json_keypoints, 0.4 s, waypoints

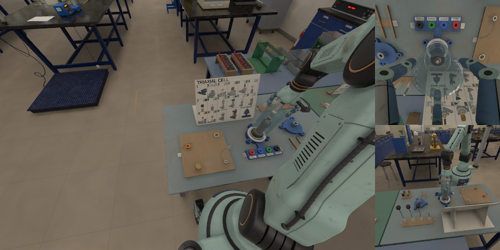R 377 -307 237, 0 0 -100, 49 87 0, 93, tips 0 -56 147, 47 27 147, -46 26 146. Base. Camera 41 198 718, 56 -9 -82, -16 -99 0
{"arm": {"points": [377.5, -307.7, 356.9, 349.5, -356.3, 236.7, 405.4, -258.1, 237.1], "thumb": [0.0, -55.7, 146.5], "index": [47.4, 27.1, 146.6], "middle": [-46.2, 26.4, 146.4]}, "base": [0.0, 0.0, 0.000]}

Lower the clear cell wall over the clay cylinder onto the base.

{"arm": {"points": [377.6, -307.5, 324.7, 353.3, -349.8, 204.6, 401.9, -264.5, 204.8], "thumb": [0.0, -40.3, 145.3], "index": [25.6, 14.9, 143.6], "middle": [-24.5, 14.3, 143.2]}}
